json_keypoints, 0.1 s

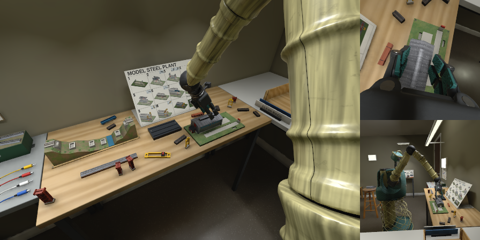R 709 -430 100, 6 -54 -84, -99 -12 1, 56. Base. Head -22 38. Camera 131 -33 573, 73 -30 -61, -38 -93 0
{"arm": {"points": [701.8, -364.6, 200.6, 746.6, -425.1, 99.7, 670.9, -434.1, 100.3]}, "base": [0.0, 0.0, 0.000], "head": [-0.385, 0.657]}

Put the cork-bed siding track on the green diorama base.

{"arm": {"points": [696.8, -354.2, 210.5, 745.2, -413.3, 110.4, 670.1, -426.3, 110.8]}}
